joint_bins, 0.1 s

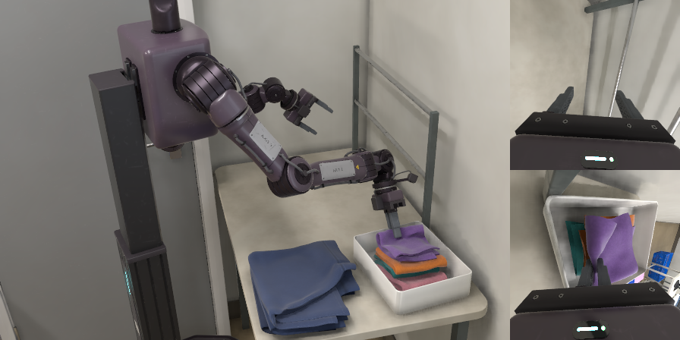R joints 30 16 -33 57 2 -92 26, 553 -315 93, -7 -53 -85, -11 -84 53, 8. L joints -2 3 -9 111 -6 -58 -84, 581 145 268, 75 -14 -64, 63 -12 76, 80. Torso joints 910. Base. Camera -344 -1450 1081, 34 81 -47, 91 -42 -7

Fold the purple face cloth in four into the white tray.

128 128 128 128 128 128 128 75 128 128 128 128 128 128 128 184 128 128 128 128
